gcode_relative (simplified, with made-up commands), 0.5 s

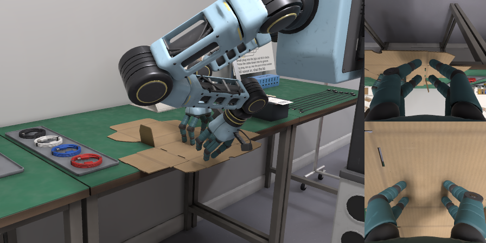R 475 -40 17, -2 0 -100, 1 100 0, 70, tips 18 -44 131, 19 43 131, -19 42 131, -19 -43 130. L 312 103 49, 59 0 -81, 0 100 0, 13, tips 18 15 131, 19 -14 131, -19 -15 130, -19 15 131. Base. Camera -353 907 426, 66 -70 -27, -72 -69 3

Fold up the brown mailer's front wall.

T1 G91 G1 X-0.4 Y-0.7 Z-0.6 A-0.1 B0.1 C0.0 S70.6
T2 G91 G1 X-3.1 Y-21.8 Z-58.6 A0.0 B-2.1 C0.1 S14.1
